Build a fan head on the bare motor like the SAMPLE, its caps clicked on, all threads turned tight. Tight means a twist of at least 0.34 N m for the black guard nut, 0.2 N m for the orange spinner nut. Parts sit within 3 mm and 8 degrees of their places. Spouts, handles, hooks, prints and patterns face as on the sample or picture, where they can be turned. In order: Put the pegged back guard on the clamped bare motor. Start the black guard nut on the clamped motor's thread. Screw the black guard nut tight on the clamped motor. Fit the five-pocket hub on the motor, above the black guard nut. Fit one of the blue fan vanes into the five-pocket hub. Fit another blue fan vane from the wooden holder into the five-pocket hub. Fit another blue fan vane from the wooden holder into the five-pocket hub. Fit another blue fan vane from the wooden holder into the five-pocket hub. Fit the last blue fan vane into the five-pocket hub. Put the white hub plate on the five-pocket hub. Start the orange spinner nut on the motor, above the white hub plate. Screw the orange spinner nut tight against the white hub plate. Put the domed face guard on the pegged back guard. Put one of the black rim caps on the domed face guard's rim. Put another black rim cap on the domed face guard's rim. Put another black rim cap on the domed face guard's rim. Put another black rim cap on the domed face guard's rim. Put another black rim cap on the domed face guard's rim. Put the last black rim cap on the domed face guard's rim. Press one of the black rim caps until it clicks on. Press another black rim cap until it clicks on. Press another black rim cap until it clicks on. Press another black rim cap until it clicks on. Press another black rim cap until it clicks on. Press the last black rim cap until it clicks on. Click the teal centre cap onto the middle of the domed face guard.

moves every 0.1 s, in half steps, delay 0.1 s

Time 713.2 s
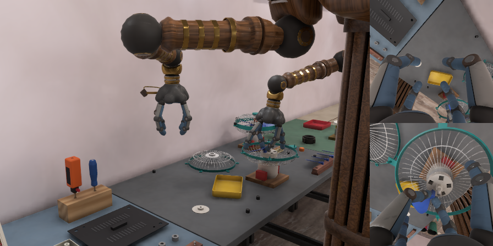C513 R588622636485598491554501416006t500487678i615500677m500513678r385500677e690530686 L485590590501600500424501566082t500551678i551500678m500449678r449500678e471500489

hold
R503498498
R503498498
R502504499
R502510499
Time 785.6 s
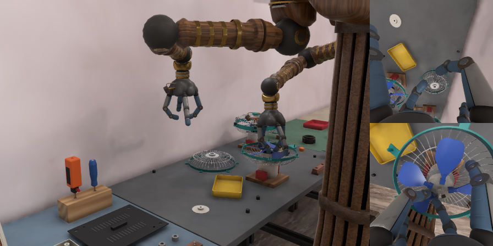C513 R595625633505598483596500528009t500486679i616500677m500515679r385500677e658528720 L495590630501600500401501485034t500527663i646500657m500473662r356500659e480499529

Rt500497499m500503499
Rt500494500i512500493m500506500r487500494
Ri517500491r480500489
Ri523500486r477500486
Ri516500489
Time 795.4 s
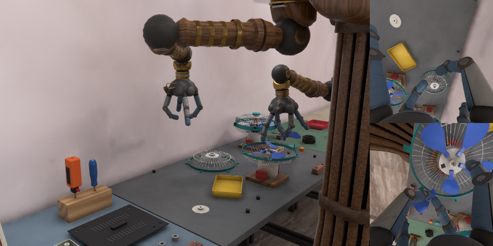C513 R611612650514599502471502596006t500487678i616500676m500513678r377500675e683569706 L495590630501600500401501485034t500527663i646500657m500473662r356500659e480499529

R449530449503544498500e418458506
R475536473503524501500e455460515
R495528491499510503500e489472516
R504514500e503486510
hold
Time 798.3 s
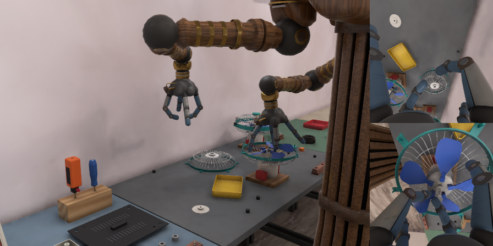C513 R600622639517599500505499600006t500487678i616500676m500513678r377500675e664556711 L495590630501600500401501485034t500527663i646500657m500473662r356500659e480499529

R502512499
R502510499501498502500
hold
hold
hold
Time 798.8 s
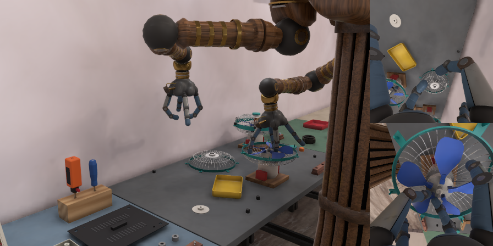C513 R600625639517599501504499600006t500487678i616500676m500513678r377500675e664557710 L495590630501600500401501485034t500527663i646500657m500473662r356500659e480499529

Rt500505498m500494497r497500498
Rt500500499m500499500r499500500
Rt500499500m500501500
R503500498t500498499m500501499r499500499
Rm500502499
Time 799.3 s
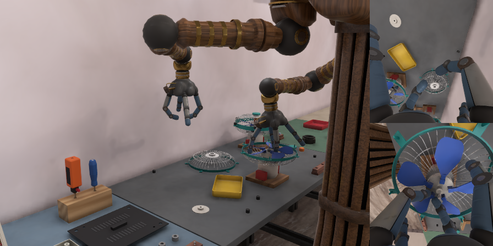C513 R600625639517599501504499600010t500485678i616500676m500514678r377500675e664557710 L495590630501600500401501485034t500527663i646500657m500473662r356500659e480499529

Rt500497500i502500499m500503500
Ri505500498m500504500r498500499
Rt500497501i513500493m500503501r490500494
R502496499i519500489m500503501r485500490
R502490499i519500488r489500492
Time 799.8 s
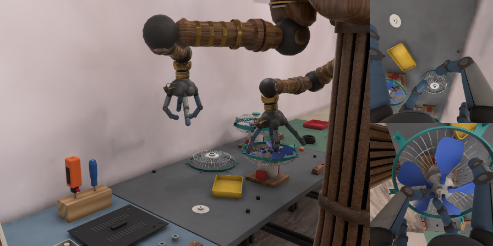C513 R600625639517599501504499600017t500481678i625500672m500518678r371500671e664557710 L495590630501600500401501485034t500527663i646500657m500473662r356500659e480499529

R500482500t500499500i515500490r493500494e486478508
R497474499i509500493r492500494e475454517
R508464514r491500492e492446526 L502498499
R531456537i503500497e534454534
R556456560499500503500i503500497e579464540
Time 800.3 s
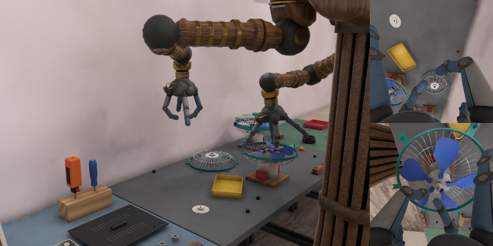C513 R601618641517599501504498600020t500480679i641500662m500520679r357500660e662550714 L494590630501600500401501485034t500527663i646500657m500473662r356500659e480499529

R572464576i503500497r498500498e608464541
R582472584499500503500i503500497e625462535
R583476586499500503500i503500497e632460527
R580478585499500503500i506500494e635460516
R580480585501500502500e634456507
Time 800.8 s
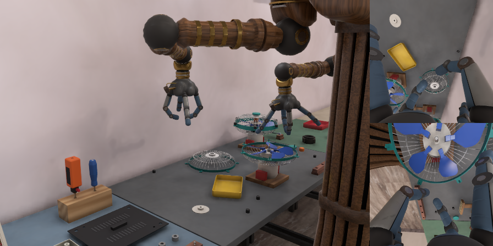C513 R623609665512599500503500600020t500480679i639500664m500520679r354500657e700537724 L495590630501600500401501485034t500527663i646500657m500473662r356500659e480499529

R580480585501500502500e635454497
R582480584501500502500e636454487
R583480586501500502500e633452478
R583480586502500503500e627452467
R583480586e620456460
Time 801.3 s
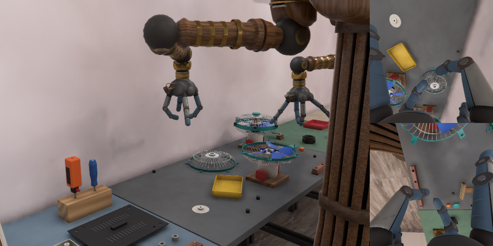C513 R645604689509600500503499600020t500480679i640500663m500520679r354500657e738524718 L495590630501600500401501485034t500527663i646500657m500473662r356500659e480499529

R582480584499502503500e613456452
R580480585499502503500
R581480587501500502500e594480443
R580478585502500503500e583488440
R582480584500500504500e573478443
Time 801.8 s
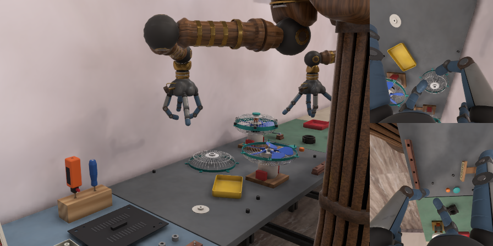C513 R664599710506600500503500600020t500480679i640500663m500520679r354500657e761517706 L495590630501600500401501485034t500527663i646500657m500473662r356500659e480499529

R582480584
R580480585501500502500
R578480586502502503500
R582480584502502503500e533482465
R580480581501500502500e524478474
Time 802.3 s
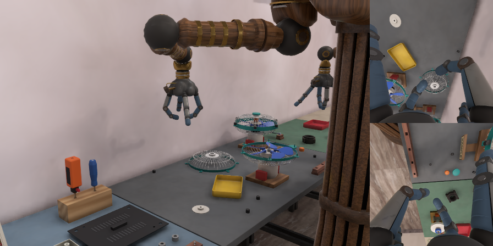C513 R689593736502600499504501600020t500480679i640500663m500520679r354500657e780510689 L495590630501600500401501485034t500527663i646500657m500473662r356500659e480499529

R571482574501500502500e518484480
R556486560501500502500e510490489
R538488540501500502500
R522492522
hold
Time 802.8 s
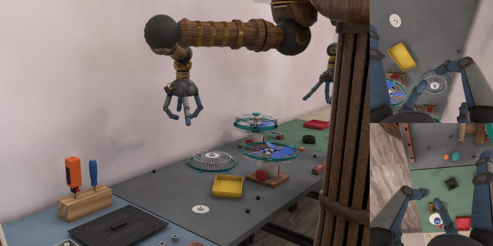C513 R702590750499600499503501600020t500480679i640500663m500520679r354500657e783508686 L495590630501600500401501485034t500527663i646500657m500473662r356500659e480499529

hold
hold
hold
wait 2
R498498497
hold
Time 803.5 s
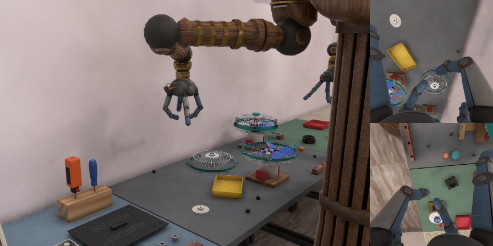C513 R702590751500600499504501600020t500480679i640500663m500520679r354500657e783508686 L495590630501600500401501485034t500527663i646500657m500473662r356500659e480499529

hold
hold
B498498504
B492494516
B484488533
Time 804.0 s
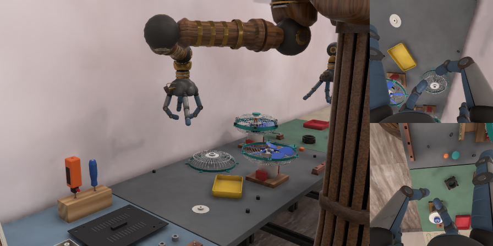C513 R701590751500600499503501600020t500480679i640500663m500520679r354500657e783508686 L495590630501600500401501484034t500527663i646500657m500473662r356500659e481499528

B477482548
B471478559
R507498496 B468476564
B469476564
B472477559
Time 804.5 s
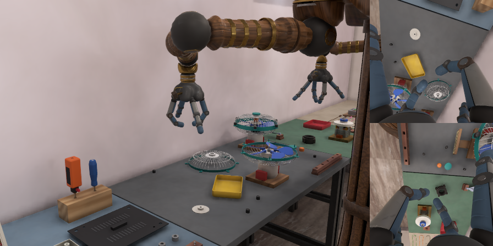C513 R683589750500600499485501599020t500480679i640500663m500520679r354500657e775508702 L502589593501600500406501466034t500527663i646500657m500473662r356500659e507499491

B477481550
B483487536
B492494519
hold
R498498497
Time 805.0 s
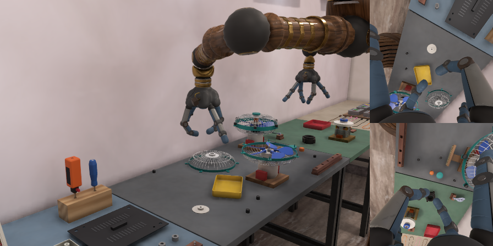C513 R667590749500600499469501595020t500480679i640500663m500520679r354500657e764508716 L514589565500600500413501452034t500527663i646500657m500473662r356500659e534499465

hold
hold
hold
hold
hold
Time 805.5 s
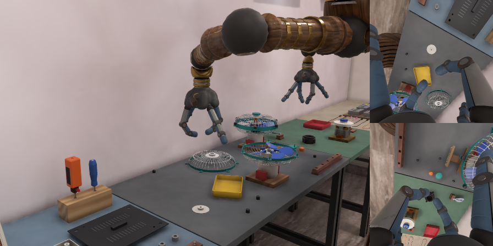C513 R666590748500600499469501595020t500480679i640500663m500520679r354500657e765508715 L513590565501600500412501452034t500527663i646500657m500473662r356500659e534499464

hold
hold
L501502497
L502512496500502500500
L502528496500506500500
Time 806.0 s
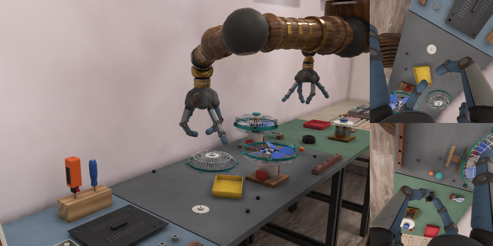C513 R666590749500600499469501595020t500480679i640500663m500520679r354500657e765508716 L513590565501600500412501452034t500527663i646500657m500473662r356500659e534499464

L501554497500506500500
L500580496500506500500
L500598496501506502500e495556512
L501606497501504502500e495556515
L502610496
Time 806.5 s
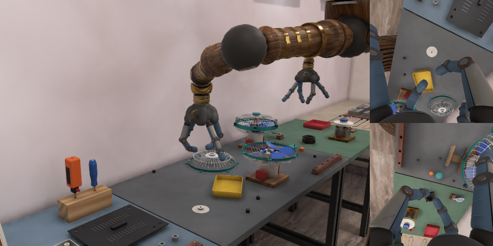C513 R666590749500600499469501595020t500480679i640500663m500520679r354500657e765508716 L513607564501600500410501456034t500527663i646500657m500473662r356500659e533509466

L502610496
L503610498
L502608499
L502600499
L502588499
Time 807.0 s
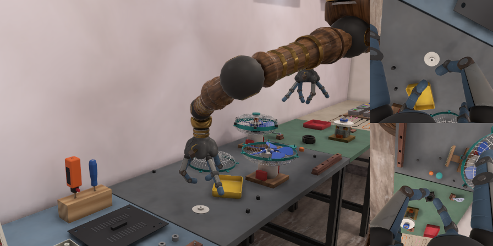C513 R666590748500600499469501595020t500480679i640500663m500520679r354500657e765508716 L513638564501600500410501457034t500527663i646500657m500473662r356500659e534528470

L501564497
L501538497
L502516499
hold
hold
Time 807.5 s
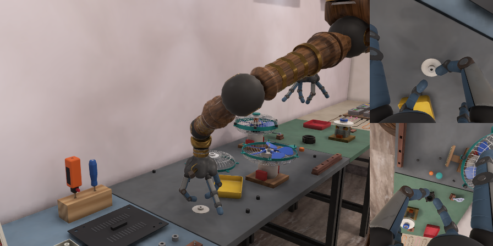C513 R666590749500600499469501595020t500480679i640500663m500520679r354500657e765508716 L513653564501600500410501457034t500527663i646500657m500473662r356500659e535537473

hold
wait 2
L501498497
L500498496
hold
hold
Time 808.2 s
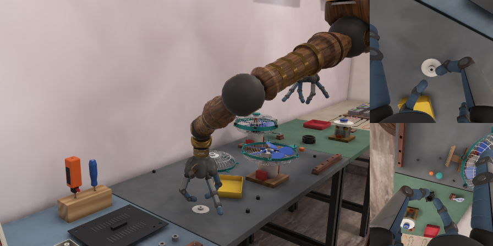C513 R666590749500600499469501595020t500480679i640500663m500520679r354500657e765508716 L513653564501600500410501457034t500527663i646500657m500473662r356500659e535537473

L502500499
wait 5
Rt500495502i504500496m500505502r501500502
Rt500474508i496500502m500526507r510500508
Rt500448509i483500510m500558508r523500516
Rt500435502i476500513m500574500r531500518
Rt500442494i477500510m500564492r526500513
